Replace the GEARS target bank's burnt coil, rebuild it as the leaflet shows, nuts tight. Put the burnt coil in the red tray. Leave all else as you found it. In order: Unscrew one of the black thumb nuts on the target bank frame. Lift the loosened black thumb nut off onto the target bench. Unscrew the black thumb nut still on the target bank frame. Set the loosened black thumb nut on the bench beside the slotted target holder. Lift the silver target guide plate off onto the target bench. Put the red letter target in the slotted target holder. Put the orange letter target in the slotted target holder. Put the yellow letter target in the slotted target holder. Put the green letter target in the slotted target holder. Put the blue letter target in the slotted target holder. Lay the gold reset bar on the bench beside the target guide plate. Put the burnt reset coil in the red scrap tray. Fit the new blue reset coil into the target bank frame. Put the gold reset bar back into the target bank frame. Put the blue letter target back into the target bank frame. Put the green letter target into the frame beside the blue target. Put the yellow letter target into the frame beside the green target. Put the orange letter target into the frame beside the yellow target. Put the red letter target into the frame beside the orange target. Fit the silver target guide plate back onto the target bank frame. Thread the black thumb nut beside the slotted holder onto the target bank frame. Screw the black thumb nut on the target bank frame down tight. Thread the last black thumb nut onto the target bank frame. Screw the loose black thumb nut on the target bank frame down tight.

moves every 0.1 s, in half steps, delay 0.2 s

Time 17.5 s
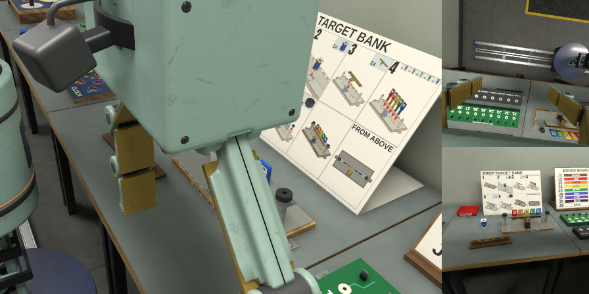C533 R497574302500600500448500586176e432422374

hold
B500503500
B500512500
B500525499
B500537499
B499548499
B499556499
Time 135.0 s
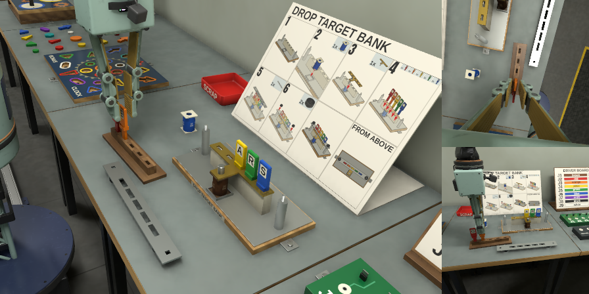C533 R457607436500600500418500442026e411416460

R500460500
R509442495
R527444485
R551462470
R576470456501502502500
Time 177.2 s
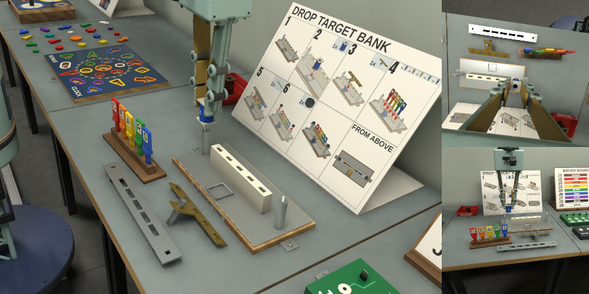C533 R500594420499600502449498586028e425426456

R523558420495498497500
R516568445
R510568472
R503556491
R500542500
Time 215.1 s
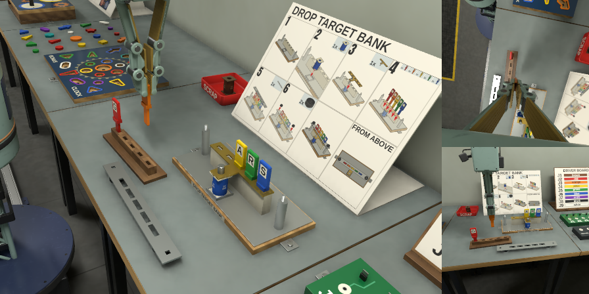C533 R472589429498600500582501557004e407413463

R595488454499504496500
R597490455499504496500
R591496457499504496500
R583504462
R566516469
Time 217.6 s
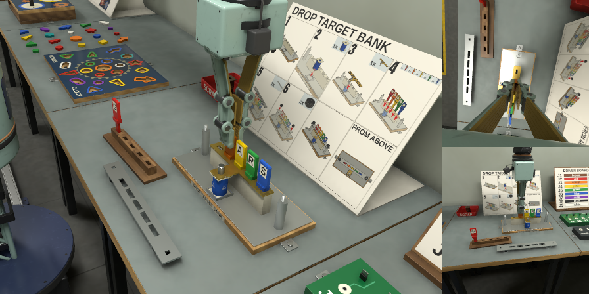C533 R511604410500600500585500552005e435437449

hold
hold
R500484500
R500456500
R490440507500500500506
R470446518
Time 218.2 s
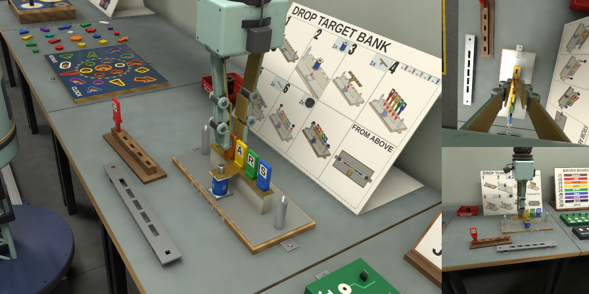C533 R511602410500600500585500552024e435437449

R445464532501498502500
R421472543
R407480552502496501500
R401486553502496501500
R401490553501496502500
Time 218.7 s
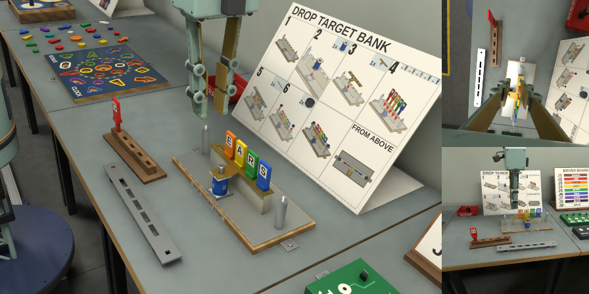C533 R498591418500600499585500553030e424426455

R400494556501496504500
R400498556501496504500
R399504554503496503500
R401506553
R405512552504496505500
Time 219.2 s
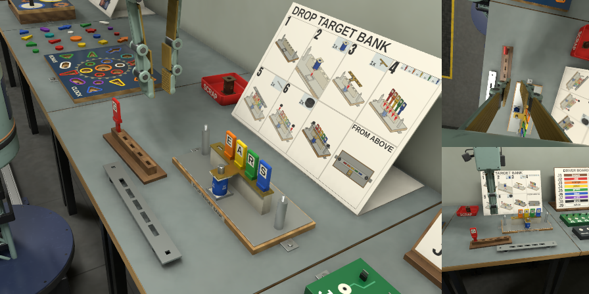C533 R473589431502600499583499556030e407413464

R420518546
R437526534
R460534521501500504500
R484536509
R497528503
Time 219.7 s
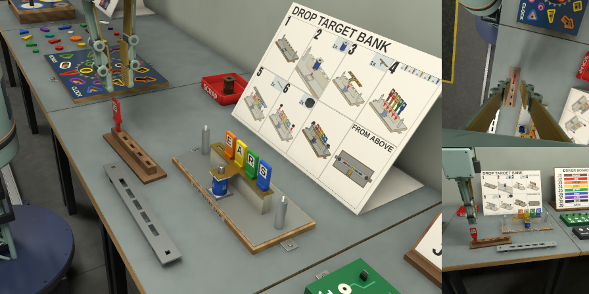C533 R453594443501600500581499558030e398407469

R502514499
hold
hold
hold
R500520500
R500538500
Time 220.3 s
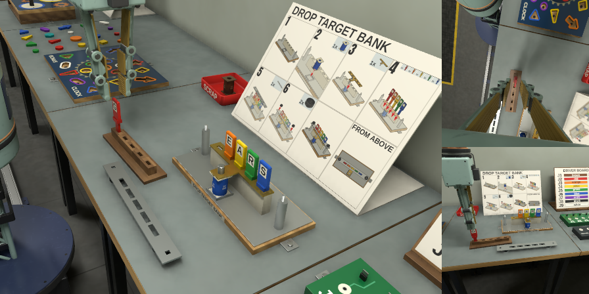C533 R452598443500600500581500558030e402410467

R502544499
R500532500
R498516501
hold
hold
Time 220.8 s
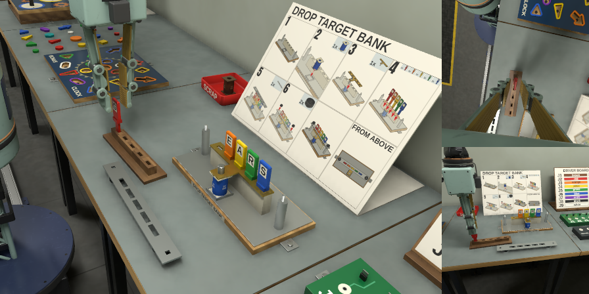C533 R452606443500600500581500558030e408414464

R500500500500500500470
hold
hold
hold
hold
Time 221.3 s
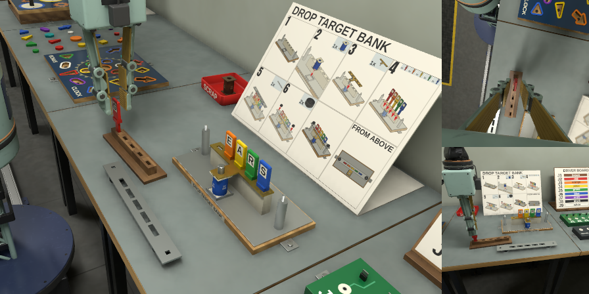C533 R452607443500600500581500558026e409414464

hold
R500494500
R500468500
R504440499
R517434493
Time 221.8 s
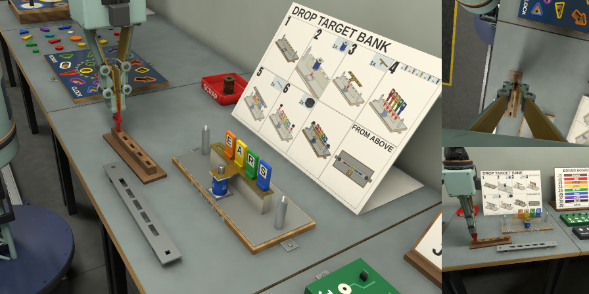C533 R452606443500600500581500558004e409414464

R537448484
R561462473501502502500
R579466463501504502500
R591470457500504500500
R595474456499504498500
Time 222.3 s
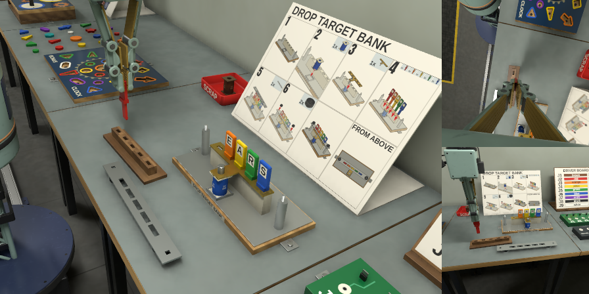C533 R458593440500600500582500558004e401409468

R595478456499504496500
R595484456499504496500
R595488456
R595492456499504496500
R591496457
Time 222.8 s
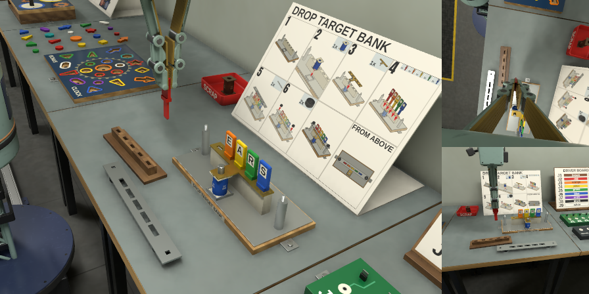C533 R482586429498600501584501555004e411415463

R582504460
R566514469497502497500
R546524480
R526534490
R509540495
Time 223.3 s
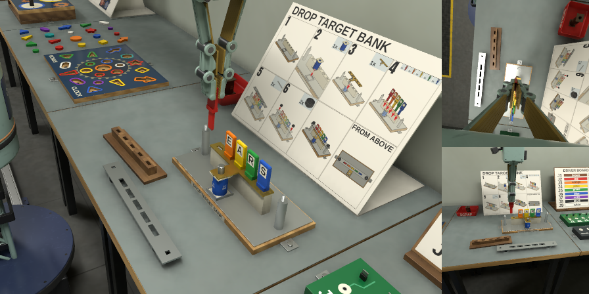C533 R503585419498600501585501553004e424425457

R500528500499500496500
hold
R498498501
hold
hold
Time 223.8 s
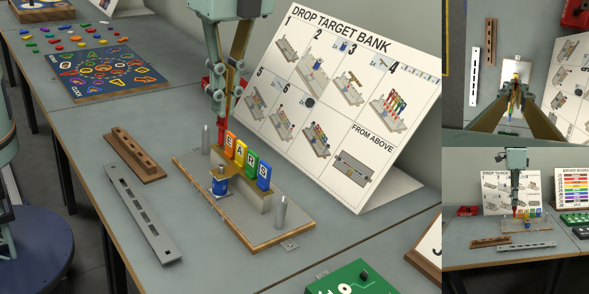C533 R507592418500600500585500552004e428428456

hold
R500510500
R500522500
R500538500
R500546500
